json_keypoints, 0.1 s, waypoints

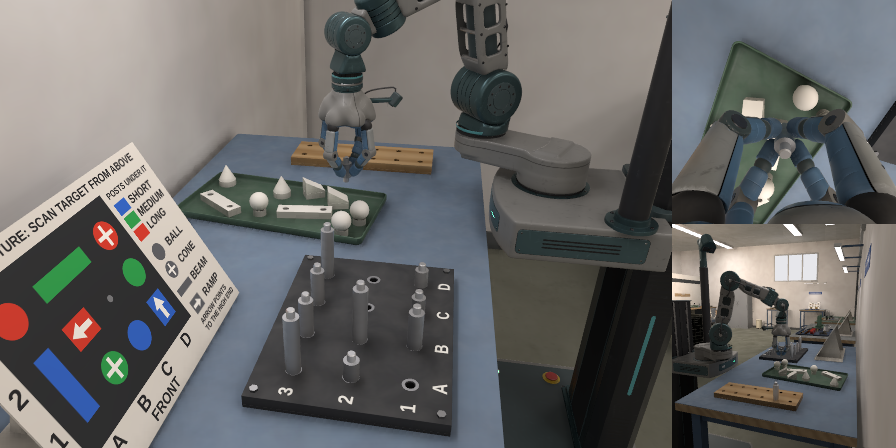R 477 98 120, 0 0 -100, 43 90 0, 16, tips 0 -16 157, 18 0 157, 0 18 157, -17 0 157. Base. Camera 296 1174 571, 16 -87 -47, -98 -19 0
{"arm": {"points": [477.3, 98.4, 240.1, 469.7, 82.1, 120.2, 485.1, 114.4, 120.1], "thumb": [0.0, -16.4, 157.2], "index": [17.6, 0.0, 156.8], "middle": [0.0, 18.4, 157.1], "ring": [-17.4, 0.0, 157.2]}, "base": [0.0, 0.0, 0.000]}

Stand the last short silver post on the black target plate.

{"arm": {"points": [465.5, 132.7, 242.8, 461.6, 122.8, 122.8, 469.2, 142.6, 122.8], "thumb": [0.0, -3.5, 150.3], "index": [-0.1, 0.0, 147.0], "middle": [0.0, 0.6, 147.0], "ring": [0.3, 0.0, 147.1]}, "base": [0.1, 0.0, 0.000]}
